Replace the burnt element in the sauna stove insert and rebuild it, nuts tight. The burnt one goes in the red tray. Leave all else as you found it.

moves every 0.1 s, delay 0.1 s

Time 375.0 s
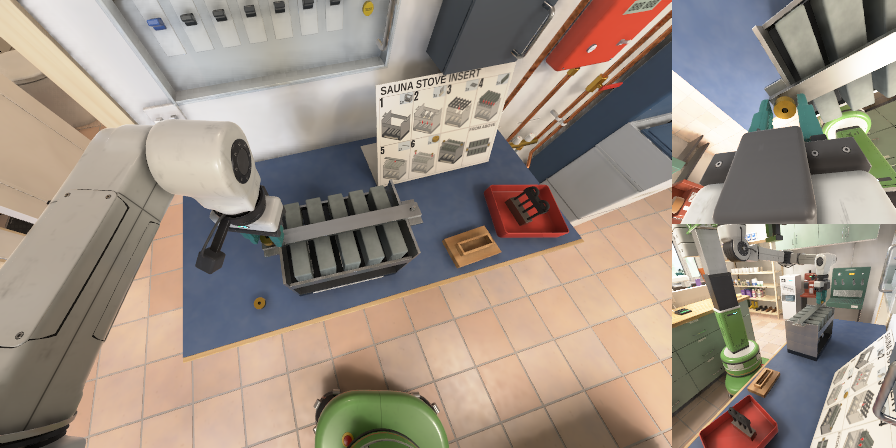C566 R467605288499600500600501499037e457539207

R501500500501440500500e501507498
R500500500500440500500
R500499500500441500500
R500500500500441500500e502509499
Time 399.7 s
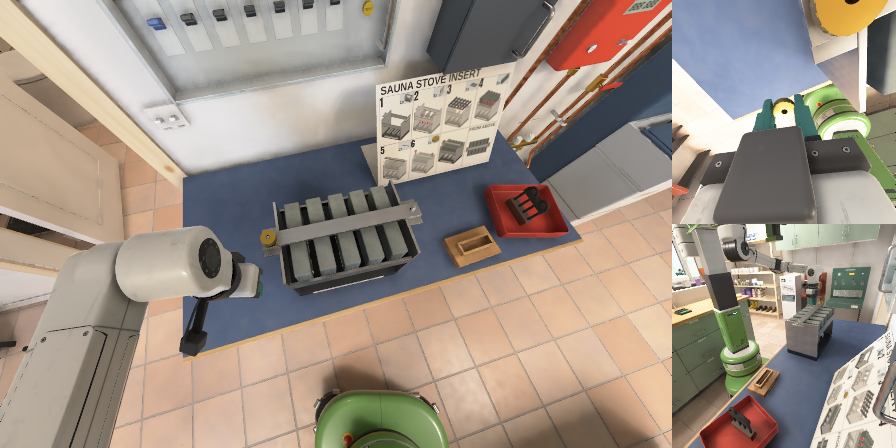C566 R458618266500600500600500505029e462549184

R534461516500480500500
R538467518500480500500
R542474520500480500500e494494528
R546481521500480499500e495496534
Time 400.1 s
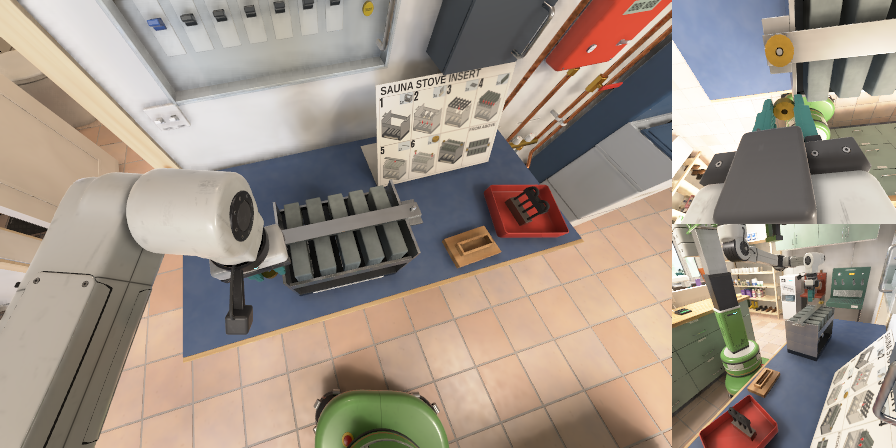C566 R473602273499600500594501535029e459545190

R548486522500480499500
R549491523500480500500
R550495523500480500500
R550499523500480500500
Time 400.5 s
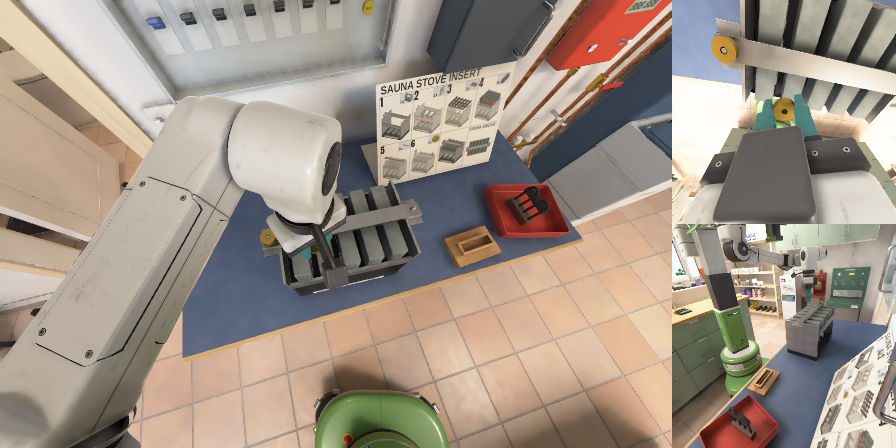C566 R493596283499600500579501561029e458544207

R549500523501480500500e509508548
R549500523501482500500e510497550
R550500523501486499500e511488551
R550502523500492499500e516495551
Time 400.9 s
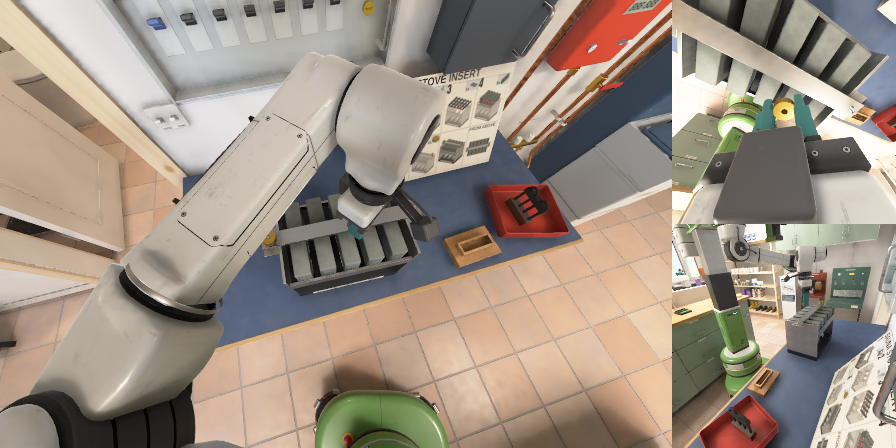C566 R515596293499600500560500580029e461547228

R549503523e521502550
R546503522501499500500
R540504519
R528508513
